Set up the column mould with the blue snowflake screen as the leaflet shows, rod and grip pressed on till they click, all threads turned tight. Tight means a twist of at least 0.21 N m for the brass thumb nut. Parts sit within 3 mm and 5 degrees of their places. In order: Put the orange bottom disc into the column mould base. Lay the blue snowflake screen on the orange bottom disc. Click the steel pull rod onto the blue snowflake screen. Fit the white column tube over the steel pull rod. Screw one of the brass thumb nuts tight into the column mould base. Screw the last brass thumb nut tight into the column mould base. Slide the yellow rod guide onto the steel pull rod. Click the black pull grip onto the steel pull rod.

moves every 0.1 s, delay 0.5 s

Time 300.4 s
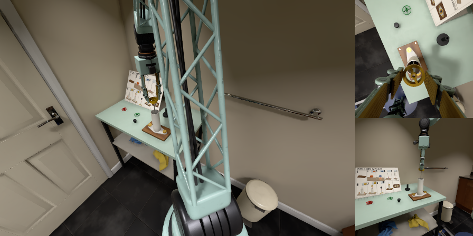C539 R462611440500600501587500549057e494457350

R500504500
hold
hold
hold
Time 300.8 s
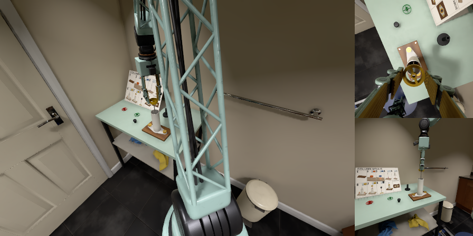C539 R462613440500600500587500550057e494458351

hold
R500508500
R500517500
R500527501
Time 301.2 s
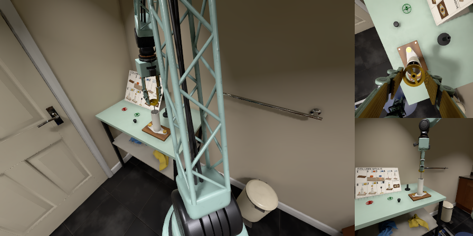C539 R462614440500600501587500550057e494458352

R500531500
R500529500
R500522500
R500514500
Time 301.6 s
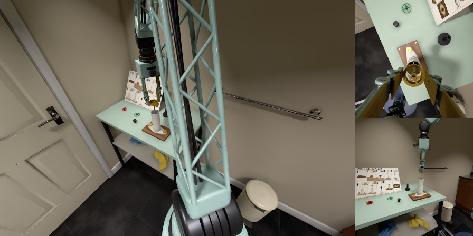C539 R462617440500600500587500550057e493459353

R500510499
R500508499
R500506500
R500503500
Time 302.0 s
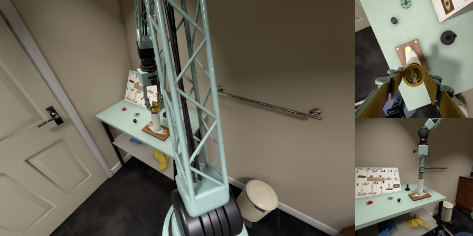C539 R462628440500600500587500550057e491462359

hold
R500500500
hold
R500500500500500500515
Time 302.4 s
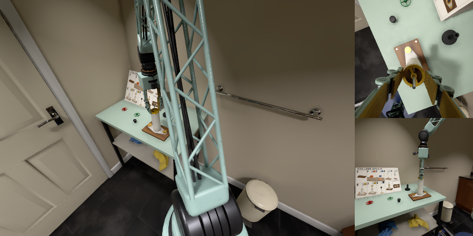C539 R462633440500600501587500550057e490464362

hold
hold
hold
hold
hold
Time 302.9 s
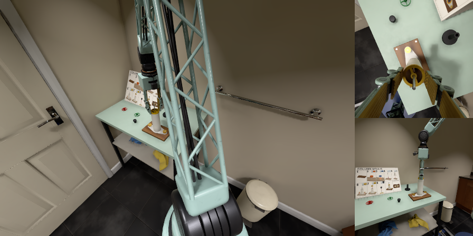C539 R462633440500600501587500550057e490464362

R496498508
R491497515
R483499522
R475504525
R465512526
